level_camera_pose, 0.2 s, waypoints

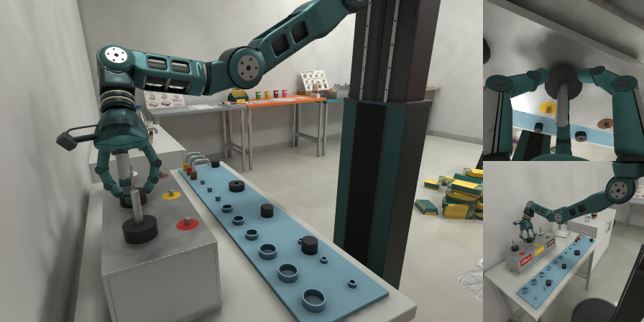R -223 219 499, -1 100 0, -29 0 96, 44, tips 0 -30 152, 26 15 152, -27 16 152. Base. Camera 376, -1 31 95, 100 4 0
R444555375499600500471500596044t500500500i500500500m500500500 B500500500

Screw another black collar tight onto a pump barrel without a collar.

R444556375500600500491500600029t500518493i478487490m524487489
